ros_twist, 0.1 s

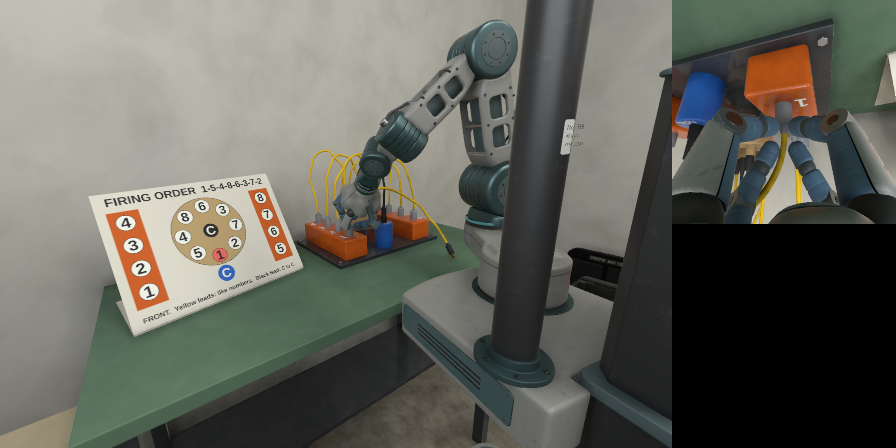R 488 143 126, 70 -4 -71, 55 67 50, 22, tips 0 -20 157, 20 0 157, 0 20 157, -20 0 157. Base. Camera -284 476 355, 90 -33 -27, -36 -93 -5

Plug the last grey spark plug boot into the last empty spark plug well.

twist: {linear: {x: -0.082, y: 0.005, z: 0.085}, angular: {x: 0.00, y: 0.00, z: 0.00}}
gripper: {position: 0.024}
thumb: {thumb_x: 0.000, thumb_y: 0.000, thumb_z: 0.000}
index: {index_x: 0.000, index_y: 0.000, index_z: 0.000}
middle: {middle_x: 0.000, middle_y: 0.000, middle_z: 0.000}
ring: {ring_x: 0.000, ring_y: 0.000, ring_z: 0.000}
cmd_vel: {linear: {x: 0.000, y: 0.000}, angular: {z: 0.00}}
